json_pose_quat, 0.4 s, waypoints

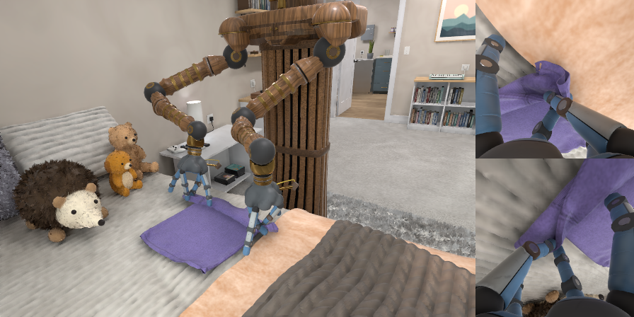R 596 -160 34, 34 0 -94, 94 1 34, 0, tips 0 -9 181, 116 0 177, 0 7 183, -115 0 177. L 632 239 35, 0 1 -100, -9 100 1, 0, tips 0 -16 170, 116 0 177, -21 11 165, -129 0 171. Base. Camera 1304 660 618, -74 -56 -37, -59 81 -7
{"right": {"position": [0.596, -0.160, 0.034], "rotation": [0.124, 0.694, 0.699, 0.120], "gripper": 0.000, "thumb": [0.000, -0.009, 0.181], "index": [0.116, 0.000, 0.177], "middle": [0.000, 0.007, 0.183], "ring": [-0.115, 0.000, 0.177]}, "left": {"position": [0.632, 0.239, 0.035], "rotation": [0.002, -0.046, 0.999, 0.003], "gripper": 0.000, "thumb": [0.000, -0.016, 0.170], "index": [0.116, 0.000, 0.177], "middle": [-0.021, 0.011, 0.165], "ring": [-0.129, 0.000, 0.171]}, "base": [0.000, 0.000, 0.000]}

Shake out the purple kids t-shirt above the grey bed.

{"right": {"position": [0.597, -0.162, 0.035], "rotation": [0.122, 0.694, 0.699, 0.121], "thumb": [0.000, 0.027, 0.155], "middle": [0.000, -0.045, 0.141]}, "left": {"rotation": [0.005, -0.046, 0.999, 0.002], "thumb": [0.000, -0.030, 0.158], "index": [0.117, 0.000, 0.177], "middle": [0.000, 0.033, 0.147], "ring": [-0.130, 0.000, 0.171]}}
